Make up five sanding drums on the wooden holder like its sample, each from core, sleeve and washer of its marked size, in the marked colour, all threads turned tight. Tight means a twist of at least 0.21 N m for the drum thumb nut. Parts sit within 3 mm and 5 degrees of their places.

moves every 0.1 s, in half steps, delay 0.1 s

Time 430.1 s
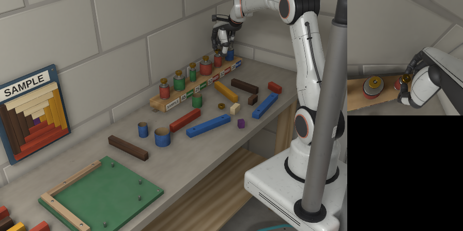C533 R540687666486599496477501597016t522540654i525593657m509561598r486558585l469556577e587596541

Rr499500505l500500504
Rr499500503
Rr500500503l501500502
Rm500500501r500500502l501500502
R499500498r500499502
Rr500499501l501499501
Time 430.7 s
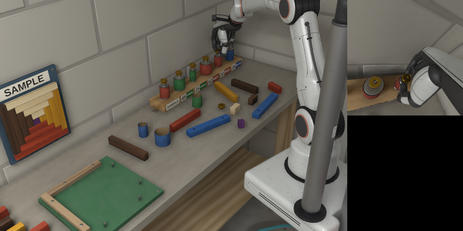C533 R540687666486599496477501597016t524540655i525593657m509562605r486558593l469556583e587596541

hold
hold
R501480497t500497500i499502500
R502464495
R500458480500502500500
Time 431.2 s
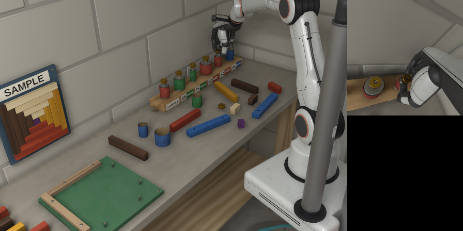C533 R540686665486599496477501597017t524540655i525594657m509562605r486557594l470555584e587595540

R499466461499506498500i500501500
R497480436501508497500
R497494415500510496500
R494508398500514496500
R493516395500516494500
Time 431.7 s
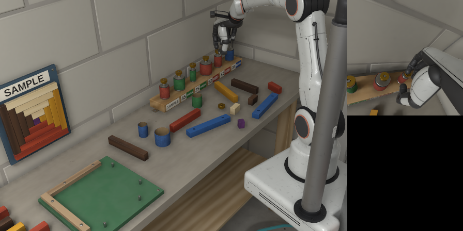C533 R539679652487599498483500598020t524537655i524596657m509562605r486557594l470555584e589589527

R494524392499518492500
R494526392499520492500
R493526395497520493500
R493528395496520491500
R494530392496520491500
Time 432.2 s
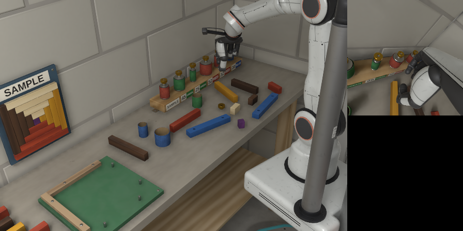C533 R538685623491600501501499600020t524537655i524596657m509562605r486557594l470555584e594583505

R493530395497518493500
R493532401495516493500
R496532413495514493500
R496534428494510496500
R496532443495506498500
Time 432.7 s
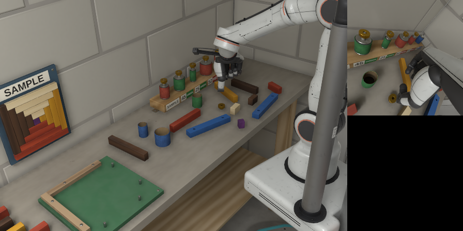C533 R536693596498600502518499598020t524537655i524596657m509562605r486557594l470555584e600583495

R497530462495504498500
R499524477
R502514490
R501504497
hold
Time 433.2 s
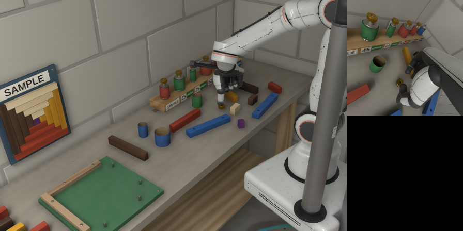C533 R536700587499600500522500598020t524537655i524596657m509562605r486557594l470555584e601583495

hold
hold
hold
R503500501
hold
hold
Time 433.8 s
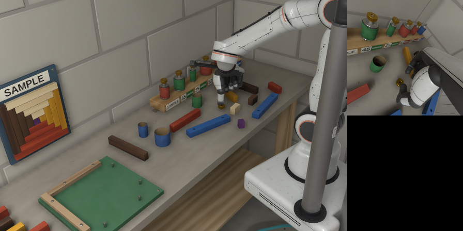C533 R536700587499600499522501598020t524537655i524596657m509562605r486557594l470555584e601583495

R500500500
hold
hold
R502500499
R504504498
R504508498
